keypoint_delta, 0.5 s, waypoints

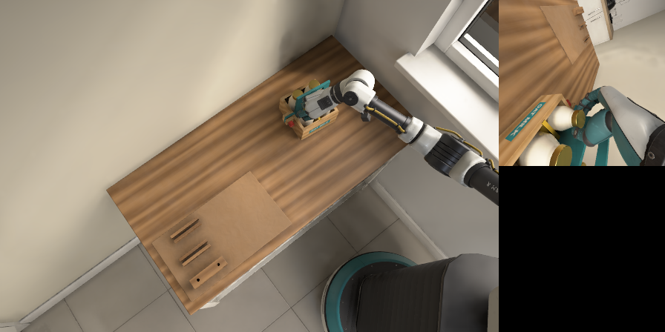R 177 1230 604, -27 87 40, -81 1 -58, 29, tips 14 23 124, 23 68 126, 7 66 125, -10 43 56, -22 42 51. Base. Camera 2170, -2 95 31, 100 2 0

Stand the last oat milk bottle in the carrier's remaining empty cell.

R500500500513501510487501491t500490500i500512500m500513500r500499502l500499501 B500500500
